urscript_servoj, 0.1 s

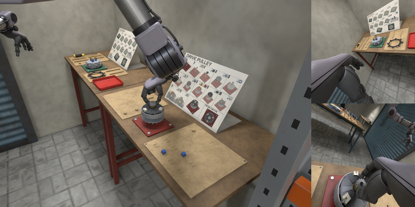R joints -13 34 96 71 -84 -95, 284 -359 123, -1 1 -100, -6 100 1, 26, tips 15 25 124, 22 67 126, 5 66 125, -12 42 56, -28 40 51. L joints 21 21 80 23 -65 -4, 593 425 261, 0 0 -100, -100 0 0, 96, tips 15 12 123, 26 -105 124, 5 -106 125, -16 -106 122, -40 -102 103. Torso joints 743. Base. Camera -541 -424 594, 86 5 -50, 6 -100 0
servoj([-0.2221, 0.5910, 1.6677, 1.2402, -1.4683, -1.6590]) # right
rq_move(185) # right
set_thumb([0.015, 0.025, 0.124]) # right
set_index([0.022, 0.067, 0.126]) # right
set_middle([0.005, 0.066, 0.125]) # right
set_ring([-0.012, 0.042, 0.056]) # right
set_little([-0.028, 0.040, 0.051]) # right
servoj([0.3720, 0.3701, 1.3986, 0.3942, -1.1372, -0.0684]) # left
rq_move(0) # left
set_thumb([0.015, 0.012, 0.123]) # left
set_index([0.026, -0.105, 0.124]) # left
set_middle([0.005, -0.106, 0.125]) # left
set_ring([-0.016, -0.106, 0.122]) # left
set_little([-0.040, -0.102, 0.103]) # left
set_torso([0.743])
set_base([0.000, 0.000, 0.0000])

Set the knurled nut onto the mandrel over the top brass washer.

servoj([-0.4187, 0.6612, 1.7992, 1.2437, -1.0250, -1.2104]) # right
rq_move(224) # right
set_thumb([0.017, 0.042, 0.120]) # right
set_index([0.021, 0.056, 0.123]) # right
set_middle([0.005, 0.057, 0.122]) # right
set_little([-0.027, 0.040, 0.051]) # right
servoj([0.3715, 0.3703, 1.3995, 0.3938, -1.1377, -0.0681]) # left
set_base([0.000, 0.000, 0.0001])
